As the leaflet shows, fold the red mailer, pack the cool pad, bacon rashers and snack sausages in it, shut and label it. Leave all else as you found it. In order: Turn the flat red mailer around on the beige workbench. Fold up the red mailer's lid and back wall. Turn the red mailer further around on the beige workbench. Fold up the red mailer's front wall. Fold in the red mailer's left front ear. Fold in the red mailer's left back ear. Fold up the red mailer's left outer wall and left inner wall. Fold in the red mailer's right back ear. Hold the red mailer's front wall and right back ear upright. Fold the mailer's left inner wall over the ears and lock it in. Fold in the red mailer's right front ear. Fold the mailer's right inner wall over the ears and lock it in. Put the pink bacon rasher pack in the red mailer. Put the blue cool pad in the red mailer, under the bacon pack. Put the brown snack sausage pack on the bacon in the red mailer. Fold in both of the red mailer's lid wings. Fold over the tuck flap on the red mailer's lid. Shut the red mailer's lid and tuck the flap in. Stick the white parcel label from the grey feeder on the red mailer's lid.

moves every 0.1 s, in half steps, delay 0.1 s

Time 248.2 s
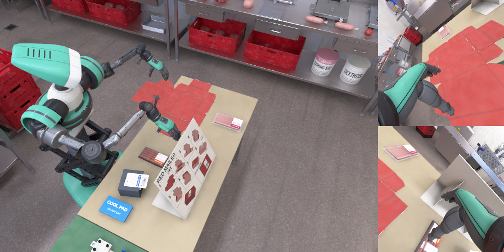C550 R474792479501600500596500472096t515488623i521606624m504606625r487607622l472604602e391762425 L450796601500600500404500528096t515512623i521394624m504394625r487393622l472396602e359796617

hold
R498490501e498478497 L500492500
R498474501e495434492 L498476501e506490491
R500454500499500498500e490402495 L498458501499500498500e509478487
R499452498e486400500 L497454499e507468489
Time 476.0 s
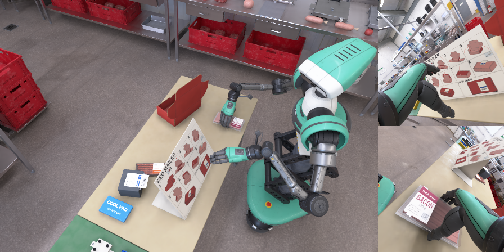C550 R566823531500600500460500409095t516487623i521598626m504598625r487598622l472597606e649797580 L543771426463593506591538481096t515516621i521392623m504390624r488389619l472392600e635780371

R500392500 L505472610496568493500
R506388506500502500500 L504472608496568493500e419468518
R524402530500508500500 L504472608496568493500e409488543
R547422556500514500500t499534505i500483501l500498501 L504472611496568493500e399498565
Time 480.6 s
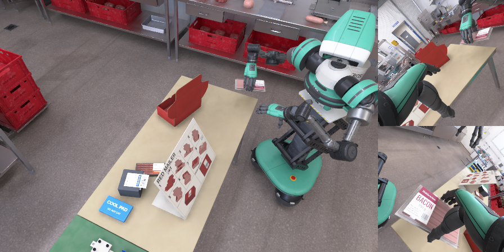C550 R600785573500600500494500400095t516486623i520597625m504597625r487597621l472590609e645785646 L609758476486598515570521432096t515516621i521392623m504390624r488389619l472392600e697768440

B467451567
B467451566
B467452565
B468453564
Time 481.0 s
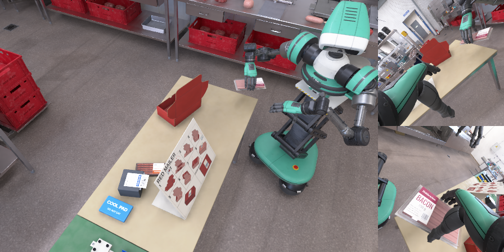C550 R600785575500600500513500401095t516486623i520597625m504597625r487597621l472590609e630785655 L628758483483598512582521447096t515516621i521392623m504390624r488389619l472392600e721768463

Rt498531505i500481502r500496501 B468455562
B469456560
B470458558
B472459556
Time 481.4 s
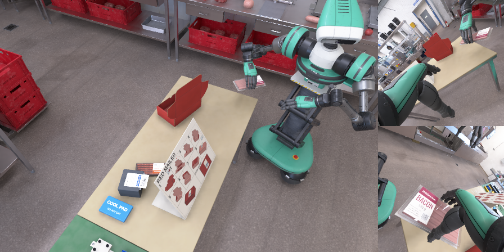C550 R600785578500600500530500405095t515486623i521597625m504597625r487597622l472590609e616785662 L644758492481598509590521462096t515516621i521392623m504390624r488389619l472392600e739768488

B473461553
B475463550
B476466547
B478469544
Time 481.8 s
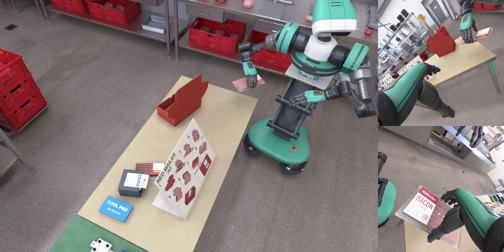C550 R599785580500600500544500410095t515486623i521597626m504597625r487597622l472590609e603785665 L655758501480598506595521476096t515516621i521392623m504390624r488389619l472392600e750768511

B479472540
B482475535
B484478531
B486481527
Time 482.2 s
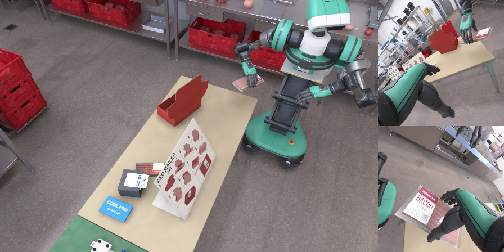C550 R599785581500600500554500416095t515486623i521597626m504597625r487597622l472590609e594785666 L663757509480598503597521486096t515516621i521392623m504390624r488389619l472392600e756768528

B488484523
Rt499530505i500481501r500497500 B490487518
B493490513
B495494508
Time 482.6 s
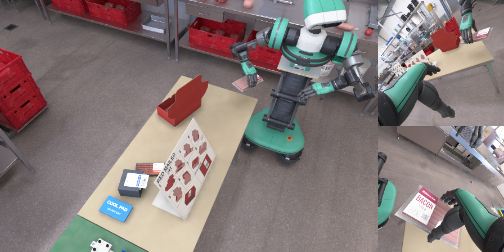C550 R599785582500600500559500419095t515486622i521597625m504597625r487597622l472590609e589785666 L667758514480598502598520492096t515516621i521392623m504390624r488389619l472392600e758768538

hold
B499499502
B499497502
B498495502
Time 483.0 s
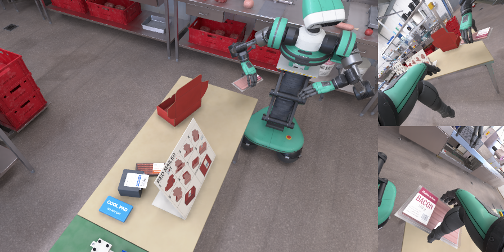C550 R599785582500600500560500420095t515486622i521596625m504597625r487597622l472590609e588786666 L668758514480598502598521494096t515516621i521392623m504390624r488389619l472392600e758768540

B497493503
B496491505
B494488506
B493486507
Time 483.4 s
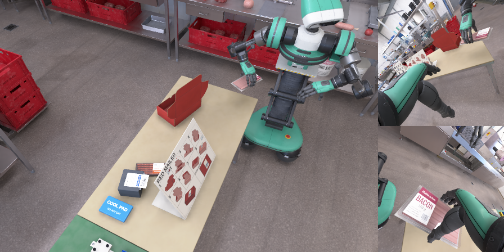C550 R597785583500600500561500421095t515486622i521596625m504597625r487597622l472590609e585785668 L667758517480598502598520495096t515516621i521392623m504390624r488389619l472392600e757768543

Rt500530505i500482501m501488499r500496500 B493484508
B492482510
B491480511
B490477512
